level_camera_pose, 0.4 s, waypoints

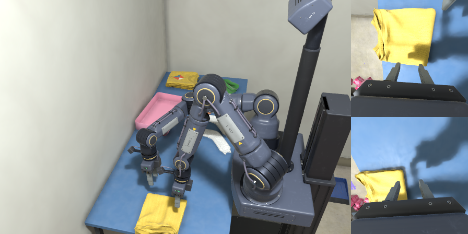R -135 1067 956, 6 99 -12, 27 10 96, 50. L -18 1062 830, -10 99 -8, 27 10 96, 49. Base. Camera 1159, -2 60 80, 100 3 0
R466767489506599488527510596050 L495765457490599492527510596049 B500500500

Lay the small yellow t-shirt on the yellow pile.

R464773480505599488527510596050 L499773470490599492527510596049
